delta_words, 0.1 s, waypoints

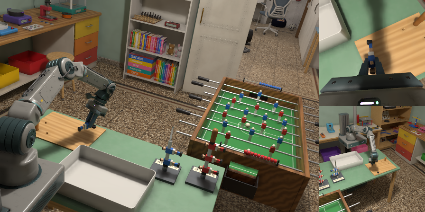R -241 912 1434, -33 87 -36, -75 -1 66, 17. Base. Camera 1011, 7 46 88, 99 -15 0

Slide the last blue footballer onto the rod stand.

R right 50 up 60 near 20 tipnear 1 ccw 18 close 17 B501500500
